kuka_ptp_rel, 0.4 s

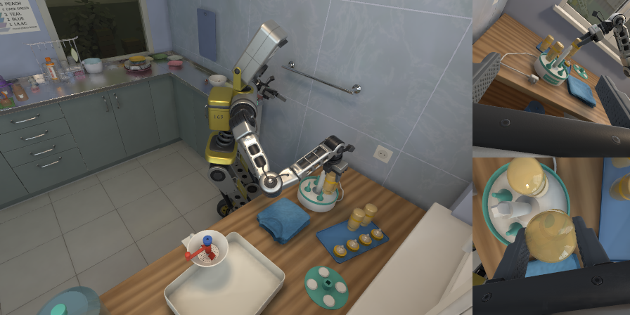R joints 42 56 -27 107 -107 95 -7, 466 -296 231, 26 22 -94, 64 -77 0, 48. L joints -20 11 66 131 -60 97 -28, 251 307 305, 62 -78 -7, -70 -60 40, 110. Torso joints 393. Base. Camera 74 -1165 988, -4 78 -62, 100 7 3

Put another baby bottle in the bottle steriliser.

R: PTP_REL {A1 1.03, A2 -0.65, A3 -0.38, A4 1.62, A5 1.05, A6 1.41, A7 0.04}
R: GRIP(38.0)
